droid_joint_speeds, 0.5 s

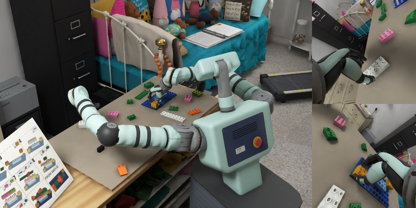R joints 116 29 -64 97 97 -107 105, 539 108 48, 0 0 -100, 93 36 0, 25, tips 13 21 104, 20 59 105, 6 59 104. L joints 102 105 -76 85 141 -72 -7, 585 458 59, 0 -1 -100, -87 49 0, 50, tips 13 -8 104, 20 -71 105, 6 -71 105. Torso joints 85. Base. Camera -897 1015 1092, 72 -46 -53, -54 -84 -1

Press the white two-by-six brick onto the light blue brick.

[-0.03, -0.01, -0.01, 0.00, -0.04, 0.02, 0.00, 0.87, 0.000, 0.000, 0.000, 0.000, -0.003, -0.001, 0.000, 0.000, 0.000, 0.00, -0.01, 0.00, -0.01, 0.00, 0.00, -0.01, 0.38, 0.000, 0.000, 0.000, 0.000, 0.000, 0.000, 0.000, 0.000, 0.000, -0.001, 0.000, 0.000, 0.000]
